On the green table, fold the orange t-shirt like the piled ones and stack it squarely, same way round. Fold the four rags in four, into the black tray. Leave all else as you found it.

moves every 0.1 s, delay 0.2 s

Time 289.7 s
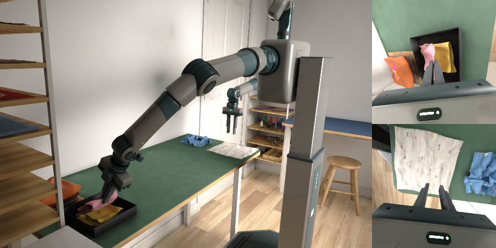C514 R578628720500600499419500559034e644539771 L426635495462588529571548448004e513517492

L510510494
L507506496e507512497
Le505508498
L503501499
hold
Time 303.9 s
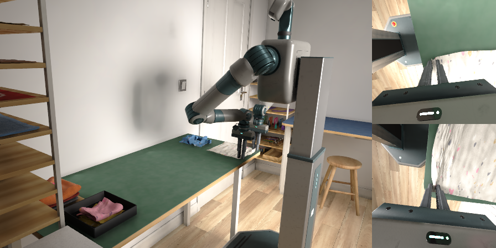C514 R618652707498600501419498559013e670551765 L586652666498600501420498559014e515574623

R496500502500500500495 L496500501500500500495
R496500502 L495500501
R496500502 L496500501e497496503
L496500501
R498500501
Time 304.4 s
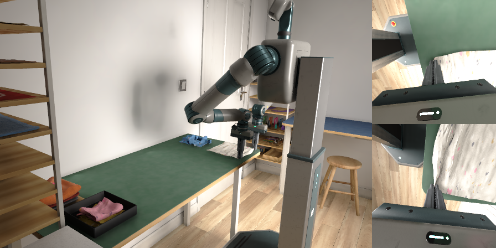C514 R616652708498600501419498559003e670551765 L585652667499600501420498560002e514574623

hold
hold
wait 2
R498496501 L497496500
R496491503500500499500 L495491502
R492485505499500499500e493488506 L492484505500500499500
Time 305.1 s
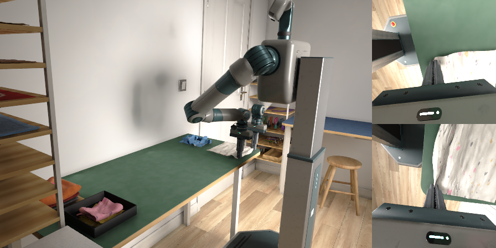C514 R616652708498600500419498559003e669551765 L584652667499600501420499560002e513573623

R489479507499500498500 L489479507499500499500
R487476509499500498500 L487476508499500498500
R486475509498500497500 L485475509498500497500
R485476510497500496500 L484475510497500496500
R485477510497500496500 L485477511497500496500
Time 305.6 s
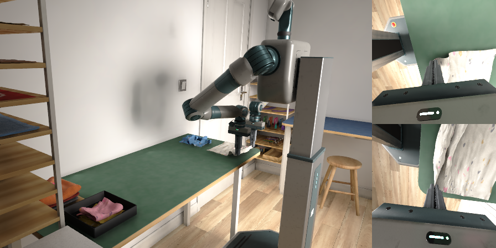C514 R612647711499600499419500559003e667547767 L581646670500600500420500559002e510569624

R488483507498500496500 L488483508
hold
R497495501 L497495501
hold
hold
